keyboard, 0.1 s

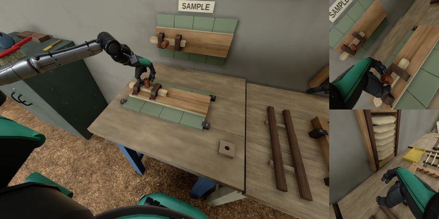R 533 325 345, -3 77 64, 100 0 6, 48, tips 15 15 125, 24 78 125, 6 78 125, -10 40 66, -21 39 59. L -99 367 483, -1 100 0, -70 -1 -71, 37, tips 15 -21 124, 24 -73 126, 6 -72 125, -10 -41 63, -22 -40 56. Base. Head 22 44. Camera 467, -3 77 64, 100 4 0

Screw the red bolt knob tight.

L> q10
